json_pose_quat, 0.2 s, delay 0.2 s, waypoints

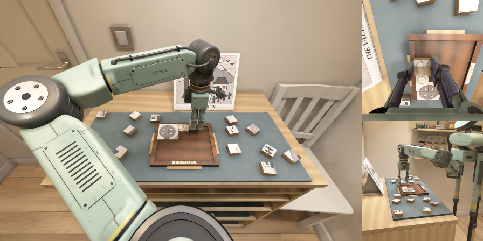R 628 -59 78, 1 0 -100, -100 0 -1, 39. Base. Head 0 45. Camera 237 0 467, 71 0 -70, 0 -100 0
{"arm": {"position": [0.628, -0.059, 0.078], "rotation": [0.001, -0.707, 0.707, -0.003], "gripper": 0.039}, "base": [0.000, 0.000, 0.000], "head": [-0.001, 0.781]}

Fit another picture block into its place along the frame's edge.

{"arm": {"position": [0.628, -0.058, 0.052], "rotation": [0.002, -0.701, 0.714, -0.001], "gripper": 0.029}, "head": [-0.015, 0.798]}
